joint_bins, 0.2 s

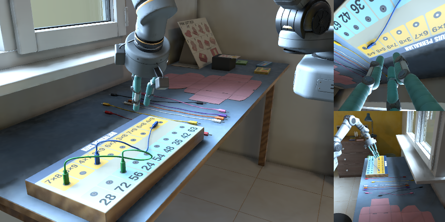R joints -50 -5 44 90 -57 68 52, 510 355 156, 38 -36 -85, -8 90 -42, 24. Torso joints 725. Camera 58 1030 430, 45 -82 -35, -88 -48 0

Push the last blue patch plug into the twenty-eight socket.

129 127 140 113 125 148 57 47 128
